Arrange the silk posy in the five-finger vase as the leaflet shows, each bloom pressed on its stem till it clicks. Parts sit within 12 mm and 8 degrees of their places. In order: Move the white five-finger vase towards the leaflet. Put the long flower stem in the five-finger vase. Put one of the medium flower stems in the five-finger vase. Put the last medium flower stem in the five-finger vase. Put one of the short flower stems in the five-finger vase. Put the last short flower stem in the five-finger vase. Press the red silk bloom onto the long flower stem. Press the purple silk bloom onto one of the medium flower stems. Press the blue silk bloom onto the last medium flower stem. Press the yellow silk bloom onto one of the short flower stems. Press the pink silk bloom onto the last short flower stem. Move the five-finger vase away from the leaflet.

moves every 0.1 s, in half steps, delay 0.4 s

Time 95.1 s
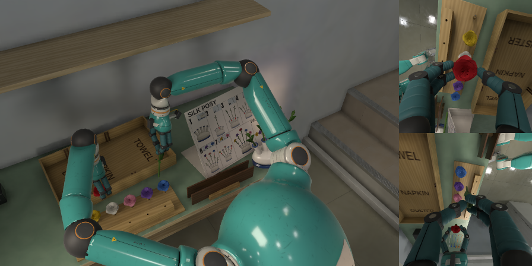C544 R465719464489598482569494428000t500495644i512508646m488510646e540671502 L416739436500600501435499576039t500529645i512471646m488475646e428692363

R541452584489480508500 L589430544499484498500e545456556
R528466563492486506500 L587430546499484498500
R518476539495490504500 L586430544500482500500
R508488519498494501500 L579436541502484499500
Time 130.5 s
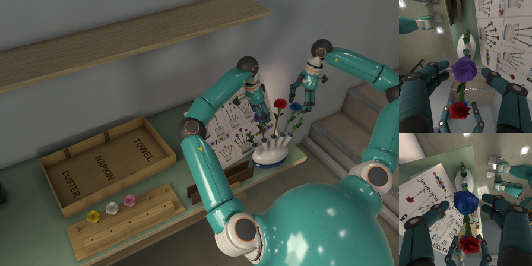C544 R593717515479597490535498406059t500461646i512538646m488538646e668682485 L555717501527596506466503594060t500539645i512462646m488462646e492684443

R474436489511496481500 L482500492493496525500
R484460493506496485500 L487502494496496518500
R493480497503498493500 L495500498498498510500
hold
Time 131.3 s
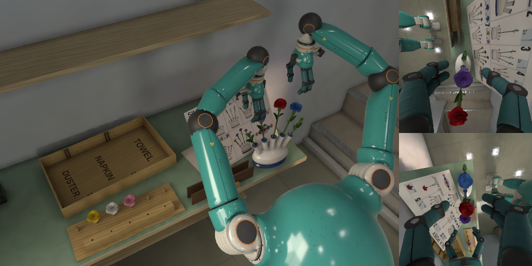C544 R587691512500600500540500408059t500461646i512538646m488538646e648667484 L547712498500600500461500592060t500539645i512462646m488462646e501676442

B511505524
B518508537
R496502505 B523511548
B527514557
B530516565
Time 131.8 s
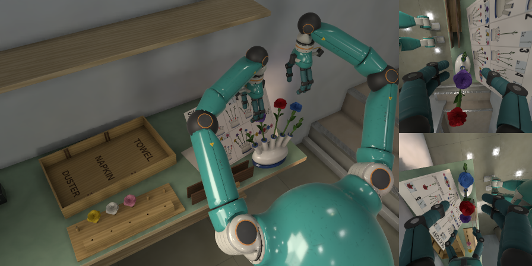C544 R585691512500600500541500409059t500461646i512538646m488538646e646667486 L545711498500600500460499591060t500539645i512462646m488462646e500676442

B533517570
B535518574
B535518577
B535519577
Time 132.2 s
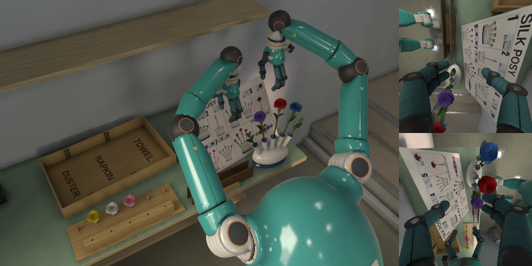C544 R559691518500600500553500415059t500461646i512538646m488538646e623667499 L521712498500600500447500585060t500539645i512462646m488462646e484676436

B534518573
B531517568
B528515562
B525512553
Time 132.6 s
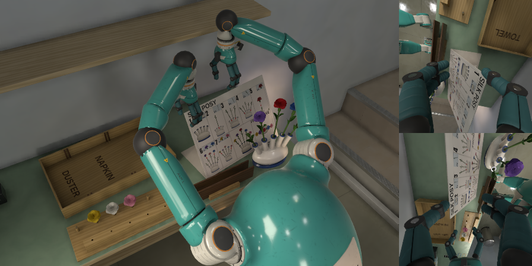C544 R515691519500600500570500429059t500461646i512538646m488538646e582667514 L483712491500600500430500571060t500539645i512462646m488462646e461676422

B520510543
B515507532
B509504520
hold
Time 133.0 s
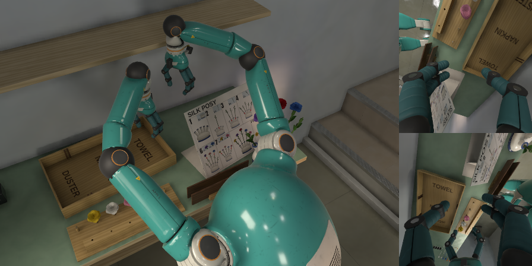C544 R475691510500600500584500445059t500461646i512538646m488538646e541667520 L450712476500600500417500555060t500539645i512462646m488462646e442676404

hold
hold
hold
hold
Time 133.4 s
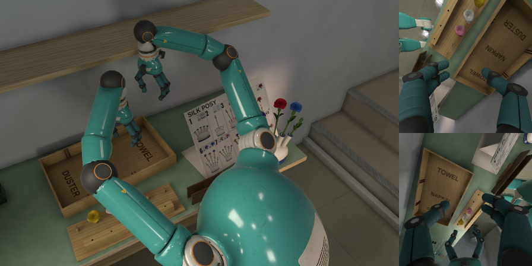C544 R456691503500600500589500454059t500461646i512538646m488538646e521667520 L434712466500600500411500546060t500539645i512462646m488462646e434676394

R495514489 L490514489
R490530476 L482528478
R482548460 L466548464
R476564445 L455566451
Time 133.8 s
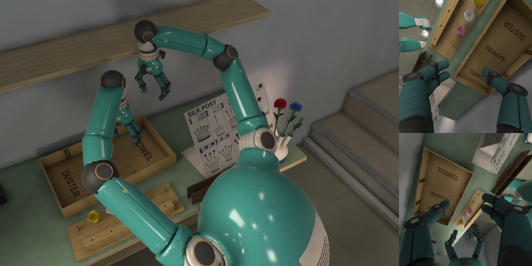C544 R457691503500600500589500454059t500461646i512538646m488538646e522667520 L435711466500600500411500546060t500539645i512462646m488462646e435676394

R471580434 L448580441
R468586429 L443584437
R469588426e460512487 L442588435
R469590426e455512482 L440588436
